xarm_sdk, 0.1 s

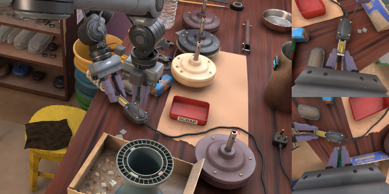R 515 22 108, 0 -1 -100, 98 -21 0, 13. L 431 103 21, 52 -37 -77, -58 -81 0, 25. Camera 642 -720 782, -11 74 -66, 97 23 9
right.set_servo_cartesian([515.4, 21.9, 108.5, 180.0, 0.5, 77.7])
right.set_gripper_position(113)
left.set_servo_cartesian([430.9, 103.1, 21.4, 179.9, -39.8, -35.4])
left.set_gripper_position(227)

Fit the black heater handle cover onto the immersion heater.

right.set_servo_cartesian([514.4, 21.7, 105.5, 180.3, 0.1, 50.4])
right.set_gripper_position(3)
left.set_servo_cartesian([431.3, 103.0, 21.4, 179.8, -39.9, -35.5])
left.set_gripper_position(0)
